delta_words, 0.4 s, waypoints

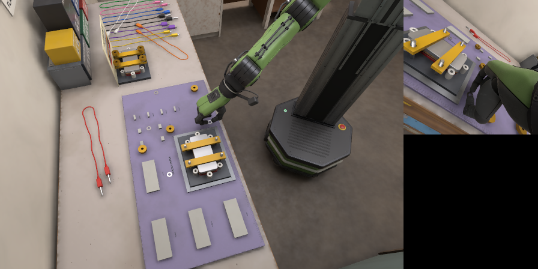R 29 701 463, -1 100 0, -96 -1 -29, 3, tips 18 33 106, 19 59 108, 7 44 67, -10 41 59. Base. Camera 728, 0 86 51, 100 -1 0

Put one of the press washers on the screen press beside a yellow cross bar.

R right 14 up 44 near 68 ccw 9 close 3t500503498i501496498m500500501r500500501 B500500500
